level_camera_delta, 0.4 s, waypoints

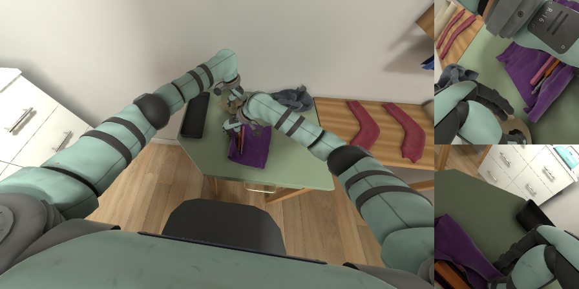R 50 543 333, 10 100 -2, -99 10 12, 10, tips 12 19 105, 18 41 105, 4 42 106. L 67 493 451, -24 96 11, -95 -26 16, 30, tips 13 -18 104, 18 -60 105, 4 -61 105. Base. Camera 1333, -2 88 47, 100 2 0

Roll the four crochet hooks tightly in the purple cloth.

R510497499500500501490t502512498i499494498m500495498 L500500500t500500500i500500500m500501499 B500500500
